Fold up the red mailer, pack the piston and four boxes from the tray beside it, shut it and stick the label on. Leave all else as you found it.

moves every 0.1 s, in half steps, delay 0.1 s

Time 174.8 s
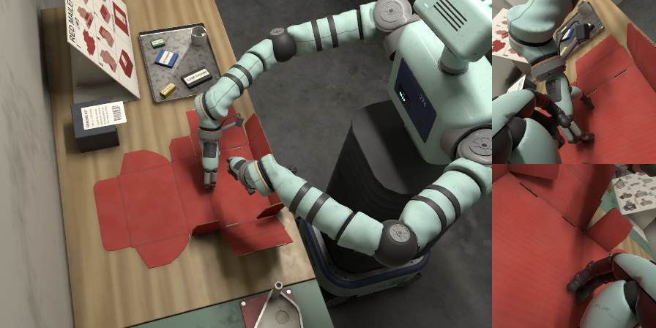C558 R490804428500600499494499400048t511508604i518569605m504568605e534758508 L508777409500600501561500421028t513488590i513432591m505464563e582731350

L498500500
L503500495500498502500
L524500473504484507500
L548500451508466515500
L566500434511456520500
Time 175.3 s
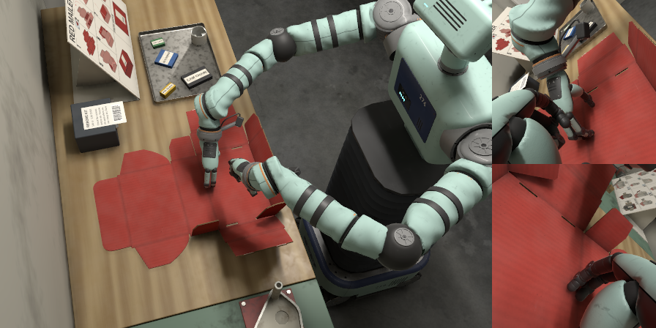C558 R490804428500600499495499400048t511508604i519569605m504568605e534758508 L510777406497600501565503424028t513488590i513432591m505464563e585731346

L578502425514450521500
L581502427514448521500
L577504429514450521500
L573514430513450519500
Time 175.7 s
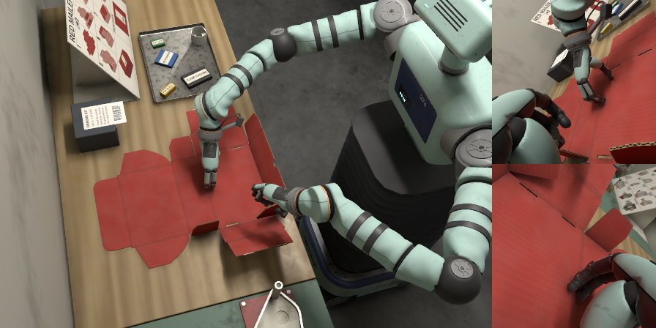C558 R490804428500600499494499400048t511508604i518569605m504568605e534758508 L527777390479598506586522454028t513488590i513432591m505464563e611728330

L566528434513454518500
L540554455507470513500
L515576476503484505500
L499576488500492502500
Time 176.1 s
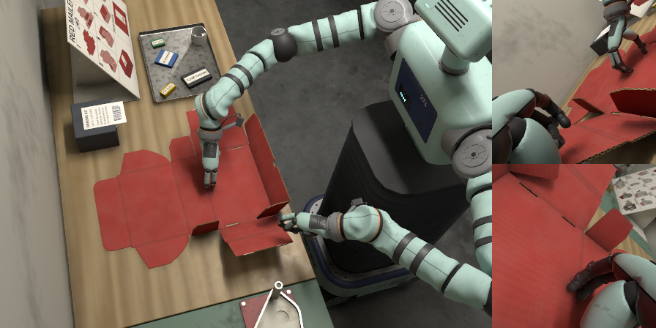C558 R490804428500600499494499400048t510508604i518569605m503568605e534758508 L540783377464593506592537485028t513488590i513432591m505464563e631732325

L495562495
L496534499
L498510500
hold
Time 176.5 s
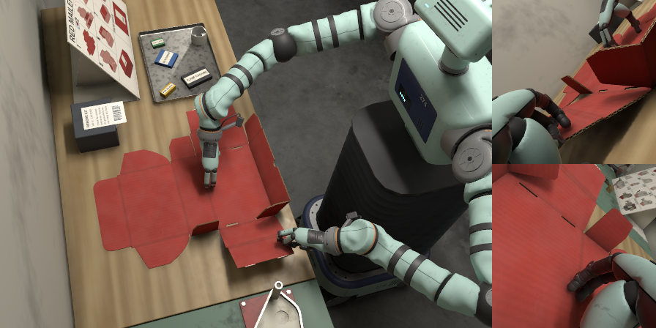C558 R490804428500600499494499400048t511508604i518569605m504568605e534758508 L541796375463593505592538488028t513488590i513432591m505464563e632742325

hold
L491522504
L485542506
L483540504
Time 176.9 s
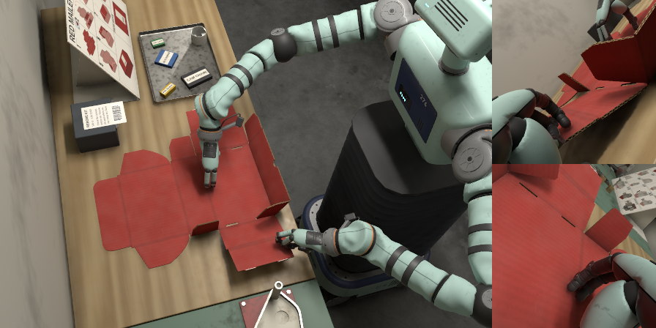C558 R490804428500600499494499400048t511508604i518569605m504568605e534758508 L540800376463593505592538488028t513488590i513432591m505464562e631744325

L480528501
L475516498
L472504495
L469498493t500501500
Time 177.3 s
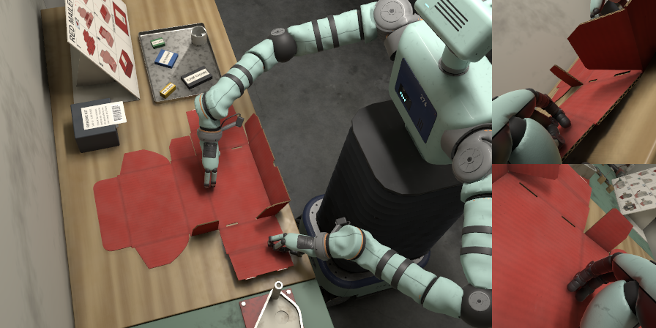C558 R490804428500600499494499400048t511508604i518569605m504568605e534758508 L535805376463593505592537488028t513488590i513432591m505464562e628750327

L470490495500502500500
L479470505500504498500
L488448517499506494500e477450497
L487434530498506492500
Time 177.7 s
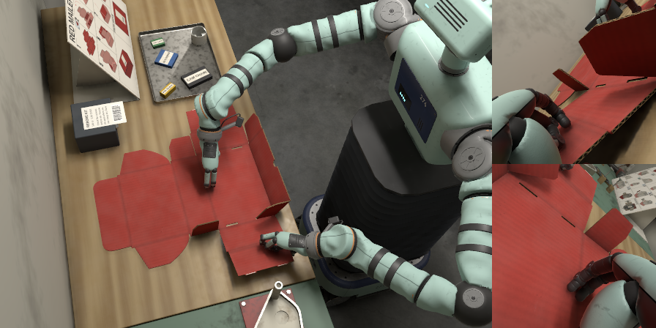C558 R490804428500600499494499400048t511508604i518569605m504568605e534758508 L530801376464593505592536486029t513489590i513432591m505464562e624748327

L483428541500508492500
L481432556500508492500
L478442569498508492500
L473456581498510490500
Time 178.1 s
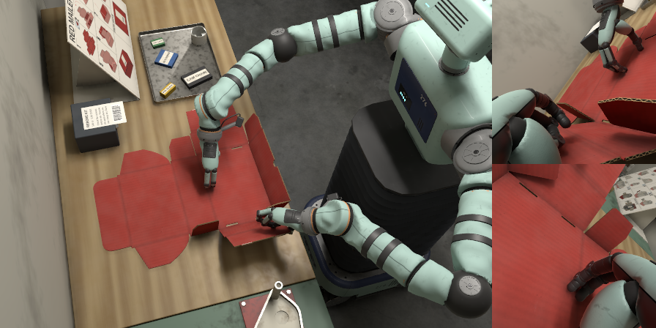C558 R490804428500600499494499400048t511508604i518569605m504568605e534758508 L527786386470595506593531481029t513489591i513432591m505464562e616737328

L472468585498510490500
L483484572498508492500t501499500e441492529
L500494551501506494500e465494519
L530494520e505492497
